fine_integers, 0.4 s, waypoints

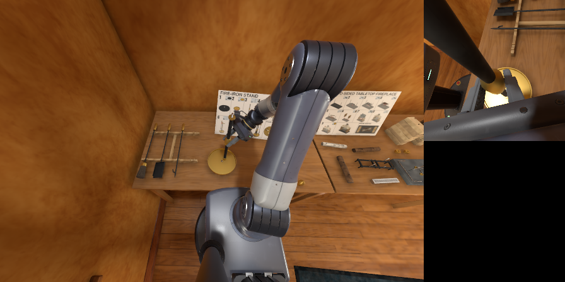R 387 75 243, -27 66 -70, 93 37 -1, 31. Base. Head 0 57. Camera 11 153 835, 54 0 -84, 0 -100 0
38696,7510,24325,-13586,-20071,-5572,3144,0,0,0,-20,9997

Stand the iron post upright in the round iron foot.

37990,9241,23993,-13584,-20155,-5613,12,5,-1,-3,-27,9997
